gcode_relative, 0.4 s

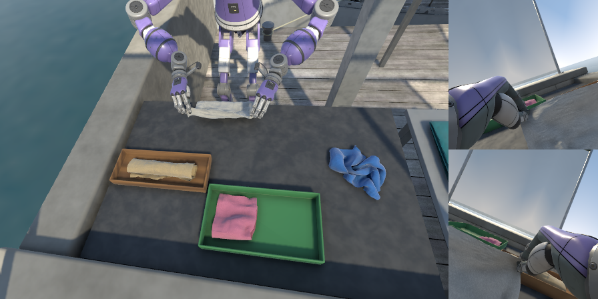R 698 -106 929, 59 28 -76, 79 1 61, 0, tips 14 42 125, 20 51 126, 4 49 125, -12 47 122. L 697 157 928, 57 -37 -73, -79 0 -62, 0, tips 14 -46 122, 19 -54 125, 5 -55 124, -13 -50 122. Base. Camera 1300 208 1647, -51 -17 -85, -15 98 -11

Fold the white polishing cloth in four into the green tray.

T1 G91 G1 X-0.3 Y0.3 Z0.2
